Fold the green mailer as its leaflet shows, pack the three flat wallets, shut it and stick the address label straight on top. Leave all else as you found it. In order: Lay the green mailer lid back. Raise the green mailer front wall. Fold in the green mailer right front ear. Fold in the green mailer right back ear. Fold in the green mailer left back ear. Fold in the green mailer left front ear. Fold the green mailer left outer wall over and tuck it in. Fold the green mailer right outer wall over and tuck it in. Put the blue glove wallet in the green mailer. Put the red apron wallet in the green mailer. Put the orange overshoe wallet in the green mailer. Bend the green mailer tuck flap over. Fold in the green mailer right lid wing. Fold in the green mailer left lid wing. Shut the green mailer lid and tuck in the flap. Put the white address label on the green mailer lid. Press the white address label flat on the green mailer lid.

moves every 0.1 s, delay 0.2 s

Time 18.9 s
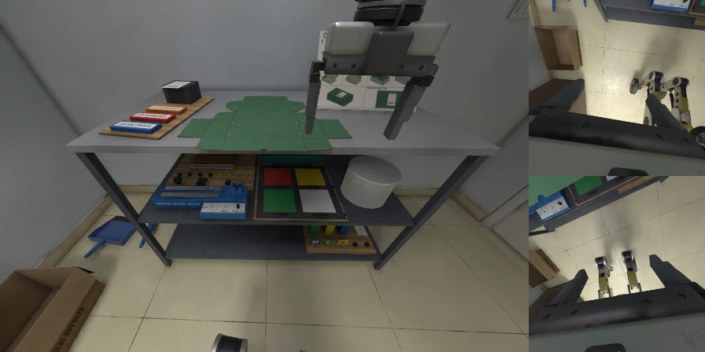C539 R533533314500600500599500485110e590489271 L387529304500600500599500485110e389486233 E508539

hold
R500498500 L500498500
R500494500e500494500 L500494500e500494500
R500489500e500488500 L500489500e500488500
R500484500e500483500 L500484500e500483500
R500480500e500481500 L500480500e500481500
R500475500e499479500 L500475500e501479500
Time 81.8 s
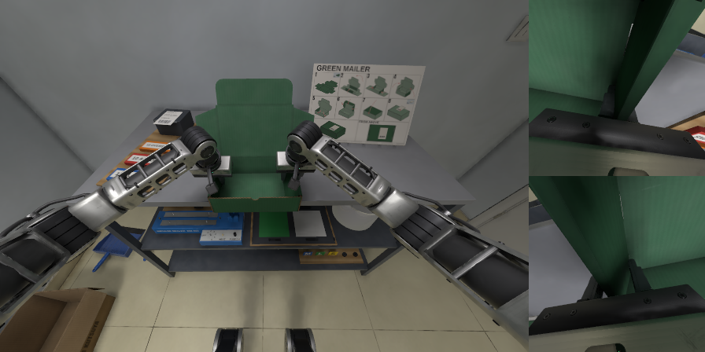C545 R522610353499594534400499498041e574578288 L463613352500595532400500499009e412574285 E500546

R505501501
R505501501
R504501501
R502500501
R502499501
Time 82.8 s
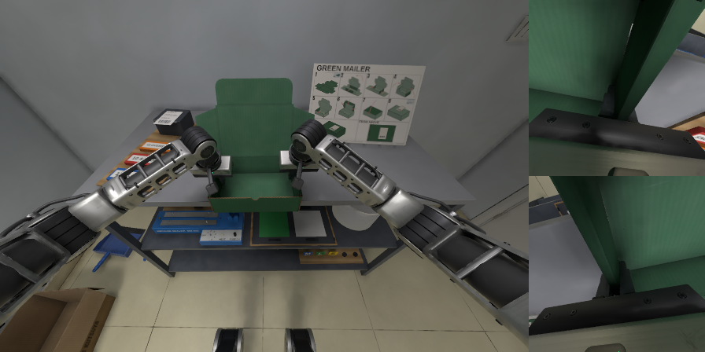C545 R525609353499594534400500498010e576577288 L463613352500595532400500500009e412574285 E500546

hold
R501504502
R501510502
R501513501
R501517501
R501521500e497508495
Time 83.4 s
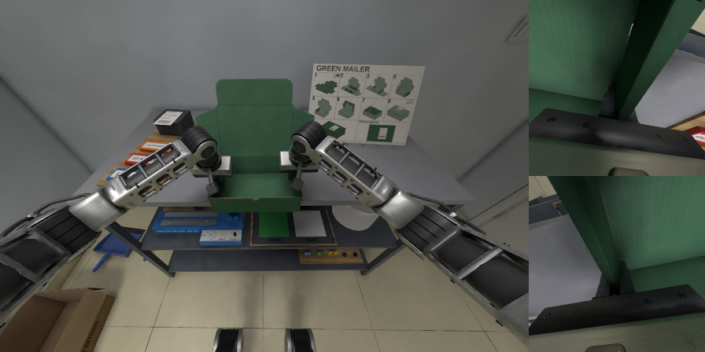C545 R525609354499594535400499498010e576578288 L463613352500595532400500499009e412574285 E500546

R501521500
R500517500
hold
hold
R500515501
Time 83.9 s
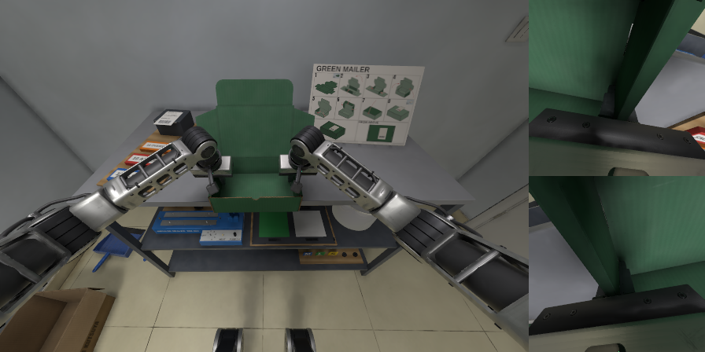C545 R525613354499594534400499499010e575579287 L463613352500595532400500499009e412574286 E500546

R500513501501499500495 L501508500
R500504501501499500495 L501500500
R500493500501499500495 L501491500
R503482497 L504481499
R507475492500500500500 L508476494501502500500
R513476486500501500500 L514477490500502500500
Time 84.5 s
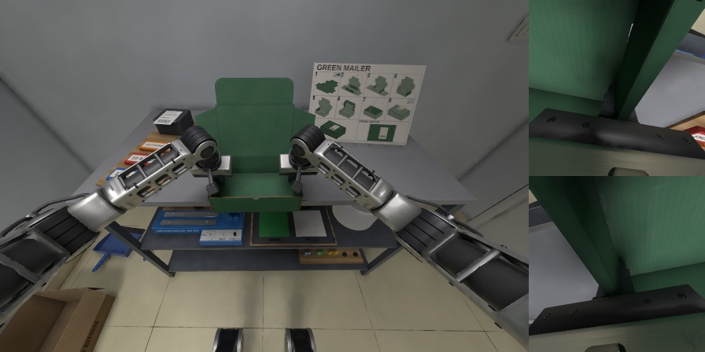C546 R525611353499594534400500498009e576579286 L464611351499594533400500499009e412573285 E500546

R516478483500501500500 L516480488500503500500
R511487488 L511488491
R503496495499500500500
R499500499499499500500
R499500500
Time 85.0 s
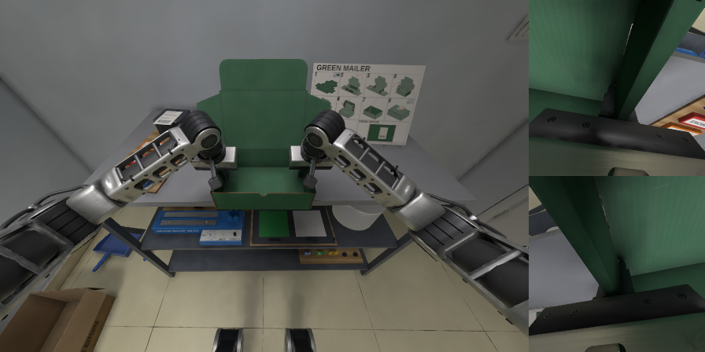C545 R531600347500594535400500501009e582577286 L469600347501594534400500502009e413571288 E500546

hold
hold
hold
R499499499
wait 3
B505500500
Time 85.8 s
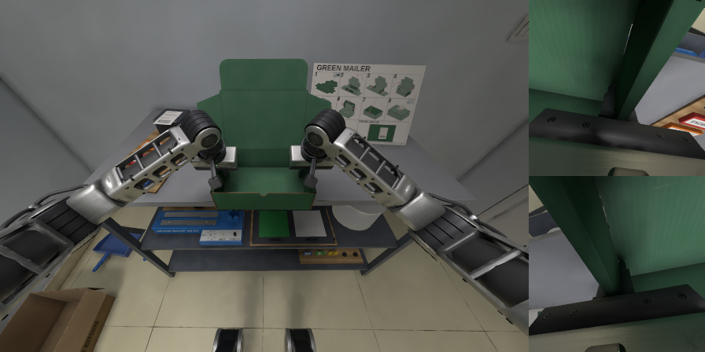C545 R531600346501594534400501501009e582577286 L470600346501594534400500502009e414571288 E500546

B517500501
B532500501
B543500501
B545500501
B538500501
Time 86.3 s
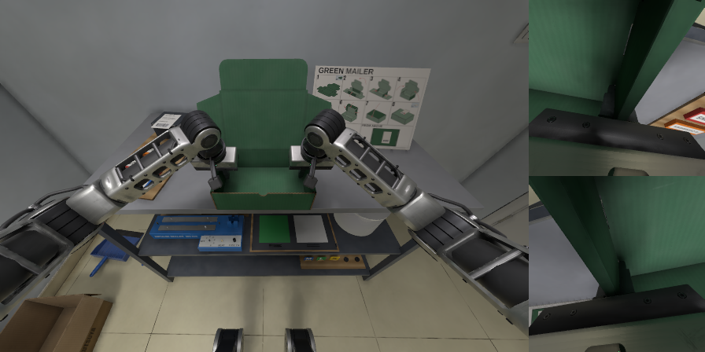C545 R531600346501594534400501501009e582577283 L469600346501594534400500502009e413571285 E500546

B524500501
hold
hold
hold
hold
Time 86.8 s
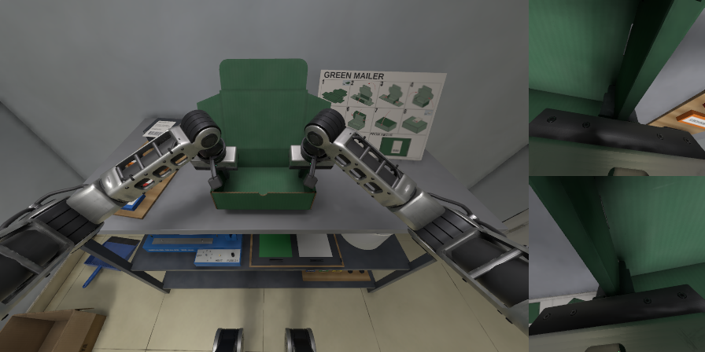C546 R531600346501594534400501501009e581576286 L470601346501594533400500502009e414571288 E500546

hold
hold
R500512501500500500500 L500512501
R500524502 L500523502
R501525502 L500525501
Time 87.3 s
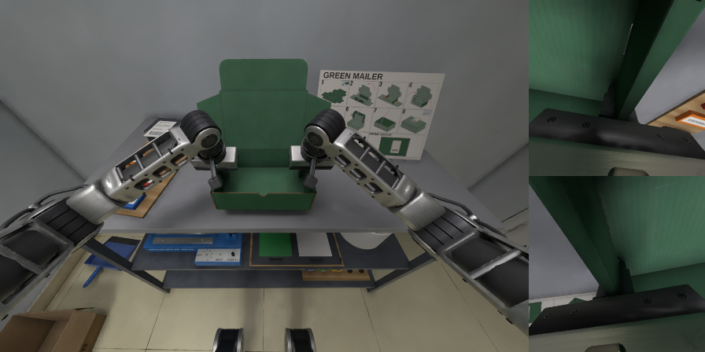C545 R531600347501594534400501501009e582577286 L469601347501594534400500502009e414571288 E500546

R501519501 L500520501
R500515500 L500515500
R500511500 L500511500
R500506500 L500506500
hold
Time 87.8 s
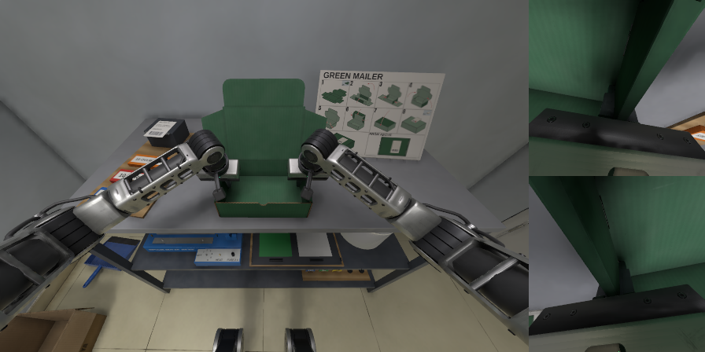C545 R531612347501594534400501501009e582580282 L470612347501594534400500502009e414575285 E500546

hold
hold
L500500500500500500500
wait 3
R500501500502500500540 L500501500500500500540
R500500500502500500540 L500501500501500500540
R500500500501500500540 L500502500501500500540
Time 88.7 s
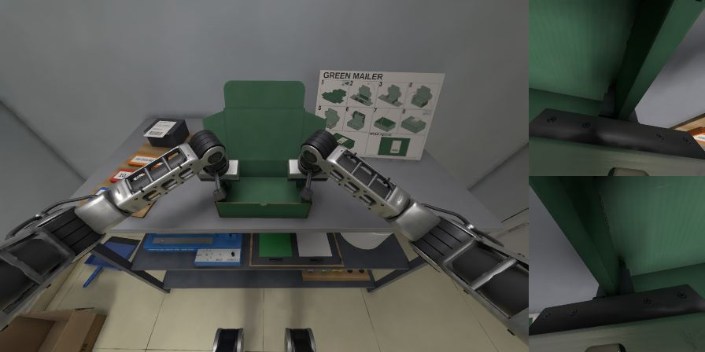C545 R531612347501595533400500501009e582580283 L470612347501595533400500502009e414575285 E500546

R500501500501500499526 L500503499501500500535
hold
hold
R500496498 L500497498
R500483493 L499484493
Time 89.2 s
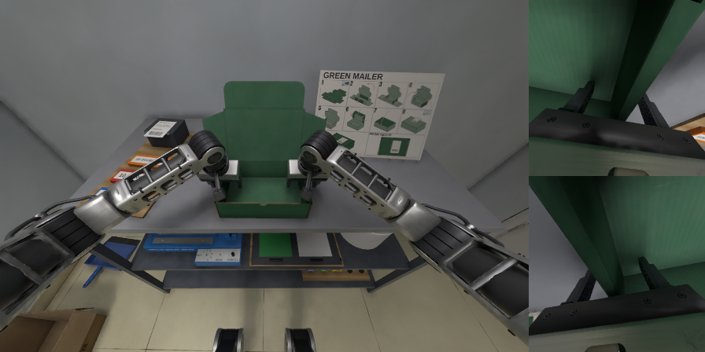C545 R531612347501594534400501501075e582580282 L470612347501594533400500502076e414575285 E500546

R500467488 L499467489
R500456484 L500455484
R503453485499503502500e510477513 L494455483499497499500
R510459491497509504500e517470514 L479466487497490497500e479477502
R518466497494516507500e519470510 L464478491496483495500e466469495
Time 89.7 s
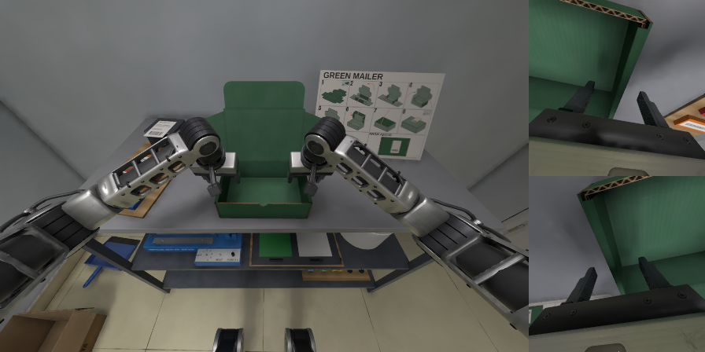C545 R531599342501594534400501501075e583577284 L469600342501594534400500502076e412571286 E500546

R524472501492521510500e523470505 L453488493494477494500e461472486
R528475504492524511500e526469501 L448494494493474493500
R529476505492525511500e526469498 L446499495493473494500
R526475508492526511500e523468497 L445504495493473495500
R521476513492526512500e516467500 L446507495493473496500
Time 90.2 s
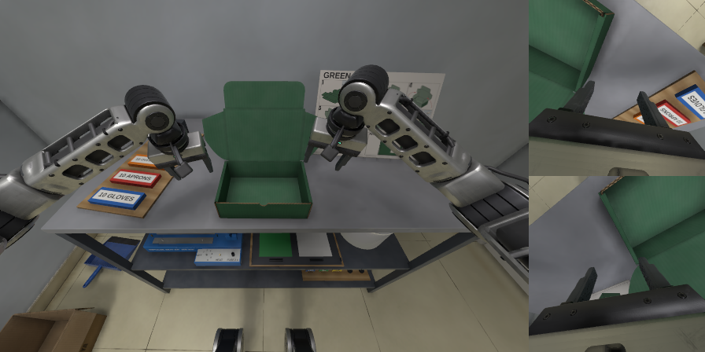C545 R541581340496597525406488533075e595560289 L449588337500597526406508468076e395559281 E500546

R515476520492525512500e507469504 L446509495494473497500
R508476528492525511500e494475511 L446510495494472497500
R501475534492525511500e482481517 L446510495493472497500
R497476538492525511500e475481520 L446511495493473497500
R495476539492525511500e469481521 L446510496494473497500
